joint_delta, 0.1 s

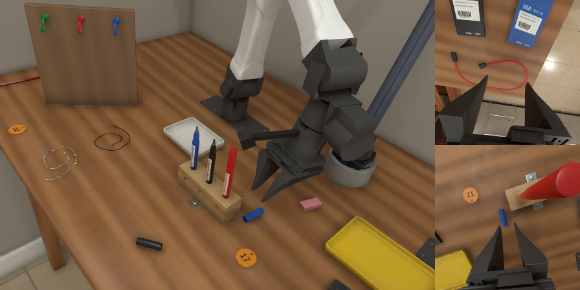R joints 69 9 113 58 105 -104, 250 -42 58, 24 -11 -96, -12 -99 8, 27. L joints 1 22 80 75 89 0, 399 292 111, 5 -2 -100, 1 100 -2, 75. Camera 649 214 519, -57 -54 -62, -74 67 10

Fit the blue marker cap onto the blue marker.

R500509509488498497501
